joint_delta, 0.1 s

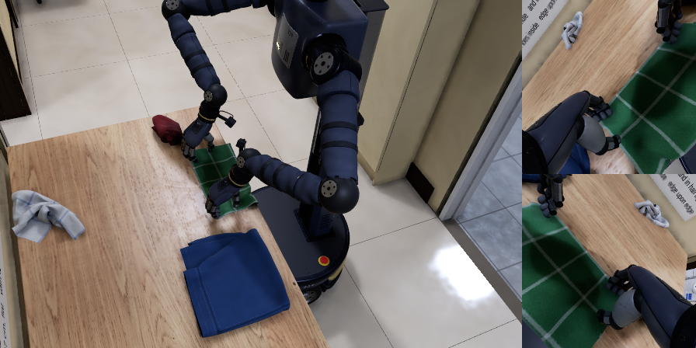R joints 76 16 -123 111 33 -64 99, 374 1 821, -19 -7 -98, 92 33 -20, 42, tips 15 18 124, 21 75 125, 4 76 125, -12 76 122, -27 78 109. L joints 38 65 -83 125 24 -58 66, 358 234 821, -20 4 -98, -96 18 21, 40, tips 15 -19 124, 20 -74 125, 4 -74 125, -13 -75 121, -28 -77 109. Torso joints 769. Base. Camera 628 1166 2046, -25 -62 -74, -95 31 6

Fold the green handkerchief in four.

R506499508456528533462503t500500500i500505501m500500501r500500500l500499500 L520484508461538509469502t500500500i500496500m500500501r500501501l500500500
